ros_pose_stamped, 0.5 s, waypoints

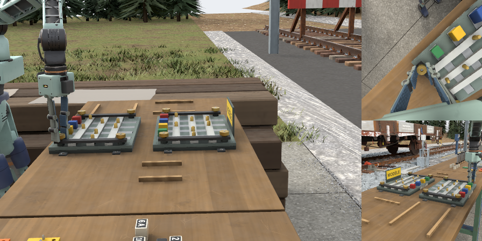R 393 -510 61, -2 0 -100, 48 88 -1, 28. Base. Camera 742 -1950 439, 1 97 -24, 100 -2 -2
pose: {position: {x: 0.3926, y: -0.5104, z: 0.0606}, orientation: {x: -0.246, y: -0.969, z: 0.001, w: 0.010}}
gripper: {position: 0.0277}
base: {forward: 0.0000, left: 0.0000, turn_left: 0.000}

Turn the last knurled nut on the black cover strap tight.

pose: {position: {x: 0.3924, y: -0.5104, z: 0.0606}, orientation: {x: -0.244, y: -0.970, z: 0.001, w: 0.011}}
gripper: {position: 0.0427}
base: {forward: 0.0005, left: 0.0001, turn_left: 0.000}
